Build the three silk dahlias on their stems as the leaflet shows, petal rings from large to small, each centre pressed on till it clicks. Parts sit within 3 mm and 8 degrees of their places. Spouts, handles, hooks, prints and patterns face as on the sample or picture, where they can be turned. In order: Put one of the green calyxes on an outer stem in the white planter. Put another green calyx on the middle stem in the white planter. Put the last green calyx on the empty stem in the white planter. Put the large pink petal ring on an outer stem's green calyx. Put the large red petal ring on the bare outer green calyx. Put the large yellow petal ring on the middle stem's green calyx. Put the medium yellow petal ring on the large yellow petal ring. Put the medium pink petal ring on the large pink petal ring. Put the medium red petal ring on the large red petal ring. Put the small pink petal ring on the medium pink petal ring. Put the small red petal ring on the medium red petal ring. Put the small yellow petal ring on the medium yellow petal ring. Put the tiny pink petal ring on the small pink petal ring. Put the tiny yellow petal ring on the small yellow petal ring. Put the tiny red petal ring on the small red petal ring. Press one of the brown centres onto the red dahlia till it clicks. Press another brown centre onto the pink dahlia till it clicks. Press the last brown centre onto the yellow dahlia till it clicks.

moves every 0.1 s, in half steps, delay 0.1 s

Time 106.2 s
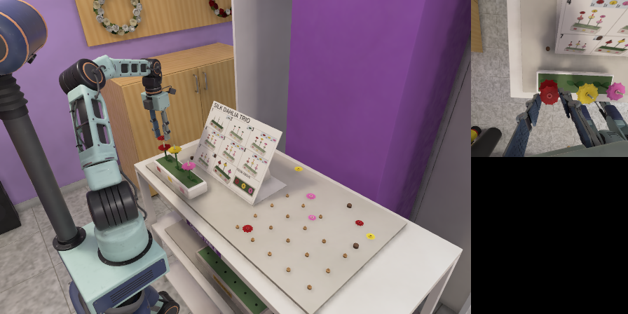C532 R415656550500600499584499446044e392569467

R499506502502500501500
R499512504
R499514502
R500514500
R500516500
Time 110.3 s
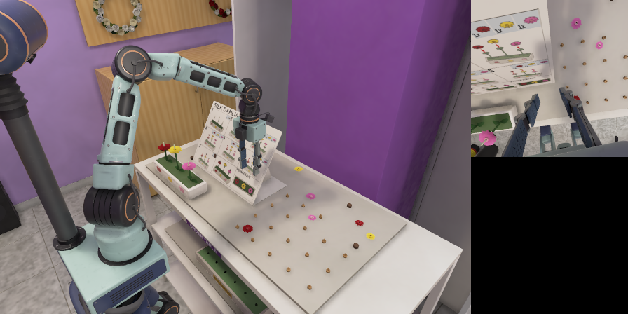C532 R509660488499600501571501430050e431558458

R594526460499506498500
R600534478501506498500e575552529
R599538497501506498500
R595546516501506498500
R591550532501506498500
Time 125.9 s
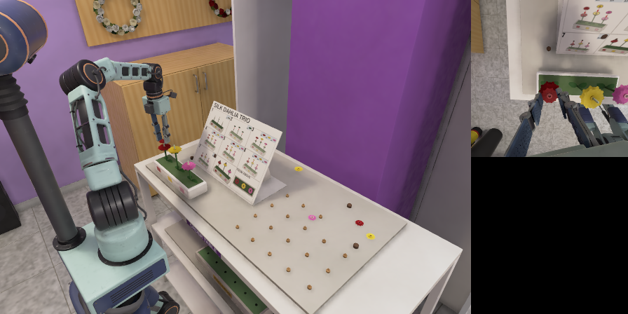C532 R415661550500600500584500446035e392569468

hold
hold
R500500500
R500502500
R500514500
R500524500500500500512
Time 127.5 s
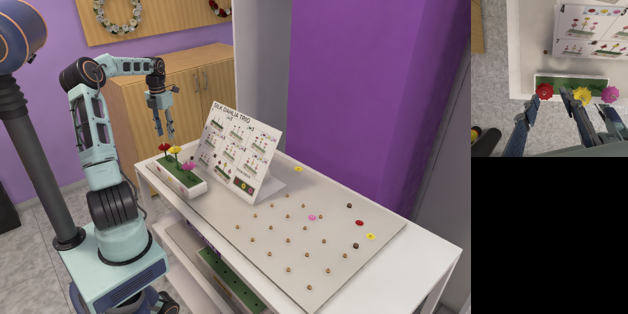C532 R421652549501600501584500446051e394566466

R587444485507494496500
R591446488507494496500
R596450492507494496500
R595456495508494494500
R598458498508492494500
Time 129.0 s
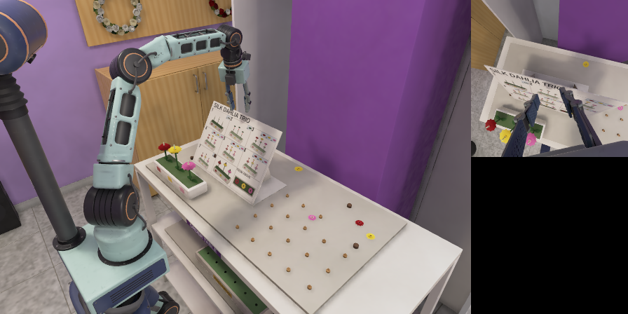C532 R502623540509596527594501466051e431561462

R604508484512492495500
R604516484510492494500
R601524487509492496500
R598536490511492497500
R594546491512492495500
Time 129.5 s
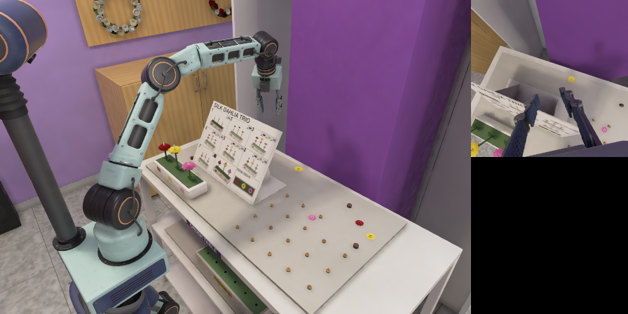C532 R531627536509593537596501474051e450569463

R585558495512492495500e560546502
R573572500511492497500
R560584509511494497500
R549592512511494497500
R534598514509494496500
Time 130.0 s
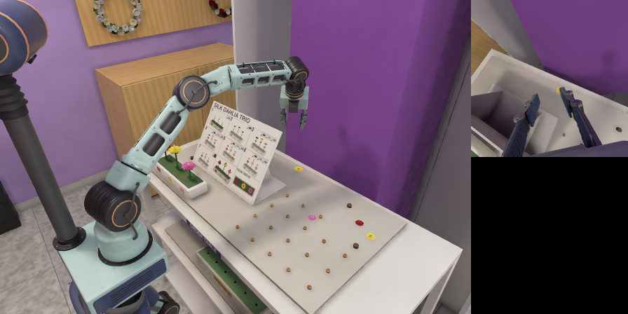C532 R552644536508588547598501481051e468582463

R527602516509494498500
R517602519509494498500
R513602520507496498500e521548512
R509600519505498497500e518552518
R507594521
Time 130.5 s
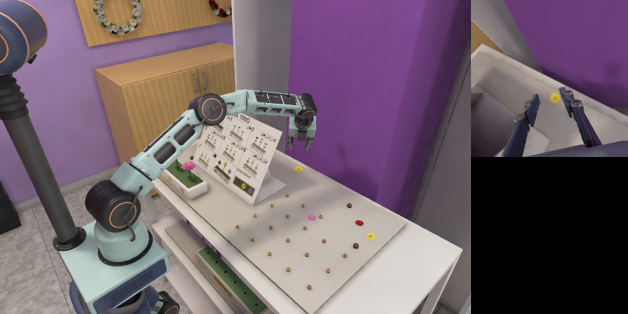C532 R559672540507584554599501487051e477595464

R506576514
R506554508
R505526504500500500500
hold
R500500500
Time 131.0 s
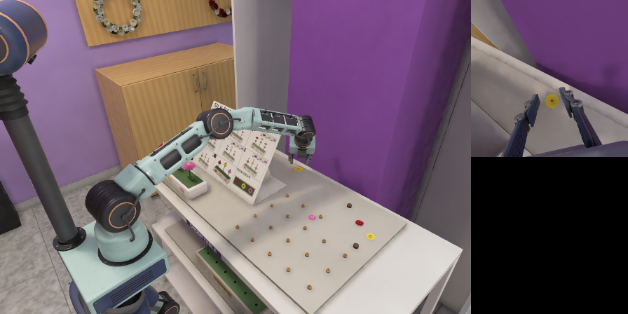C532 R561690543507583555599500487051e481607467

hold
R500504500
R499518498
R499534498
R501532498
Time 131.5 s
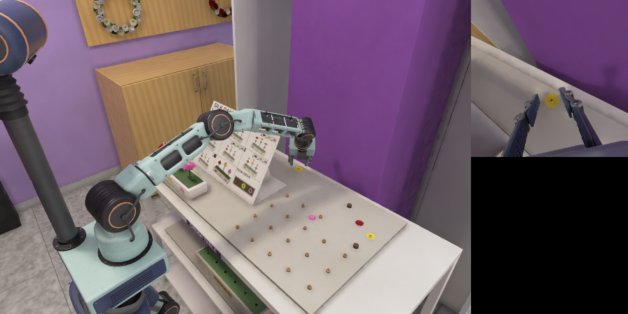C532 R561693543507584555599500487051e481607467

R500520500498502499500
hold
R500502500500500500500
R502500499
R500500500500500500480
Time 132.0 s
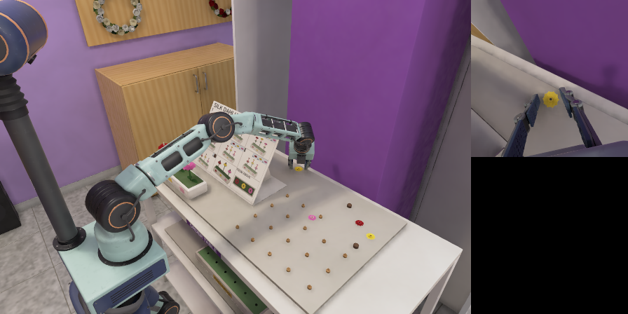C532 R561697543507584554599500487051e482609467

hold
R500500500
hold
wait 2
R500500500500500500495
hold
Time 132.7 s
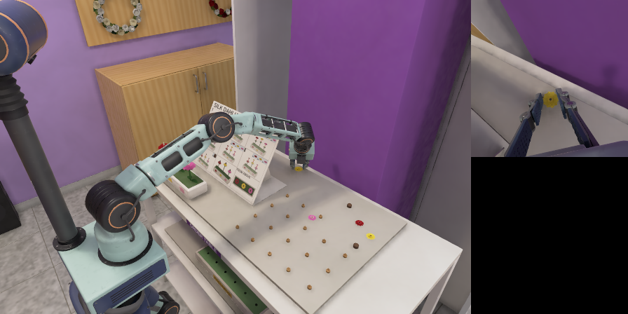C532 R561697543507584554599500487034e482609467

hold
hold
hold
R500486500
R499468496
R494456469
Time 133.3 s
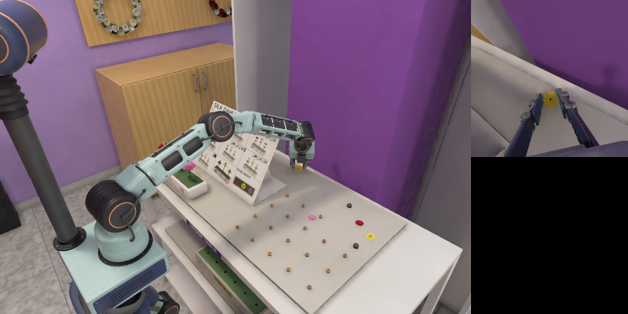C532 R561696543507584554599500487034e482609467

R488454439
R484452417499504502500e474414474
R479454411499506502500e471416471
R476456408499506502500e468418466
R475456406498506501500
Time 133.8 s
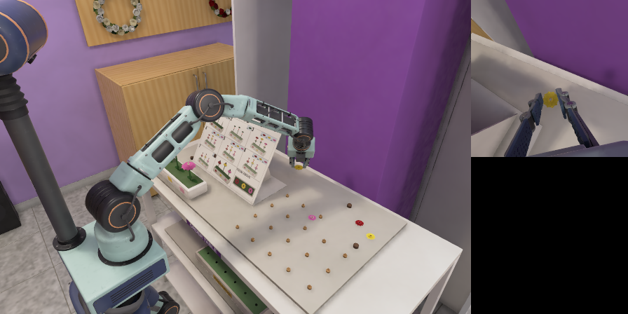C532 R558684526509583554599500484034e476589461

R470456406498506501500
R465458409499506502500
R460458412499506502500
R455456415498508501500
R445454422498508501500
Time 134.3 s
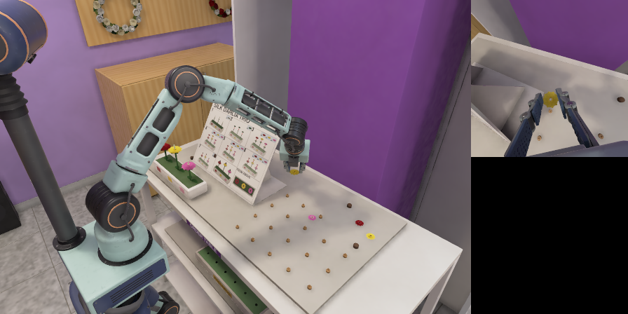C532 R548670499513583554597500476034e466568449

R435454436499508502500e433442458
R421456455499508502500
R410458475498508501500
R405462498498508501500
R402468516499508502500
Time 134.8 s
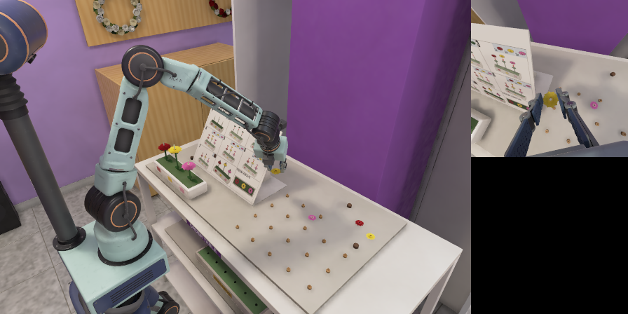C532 R530659486517583552595500469034e446552435

R406474532499508502500
R407478542499508502500
R409482549499508502500
R411484552499508502500
R411484556499508502500
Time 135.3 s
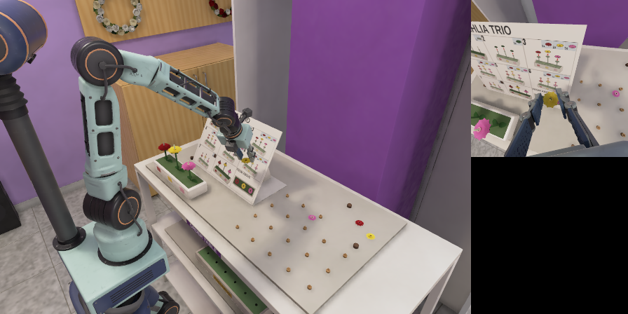C532 R501652496522584550592500460034e427544420

R413484557499508502500
R413486557500510500500
R412486556502510501500
R410484554501508502500
R411484552499508502500
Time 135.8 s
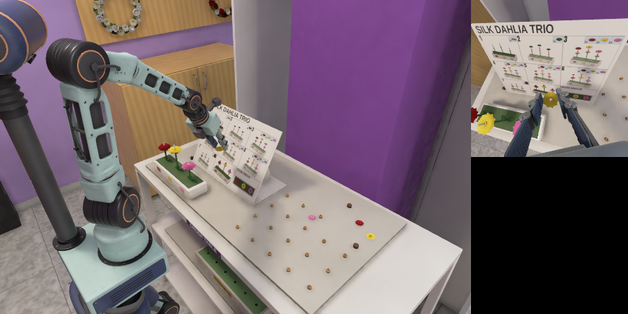C532 R477648511525584548588500453034e421543413

R409486549500508500500
R406488546502508501500
R403490541501506502500
R404494539499506502500
R406504538
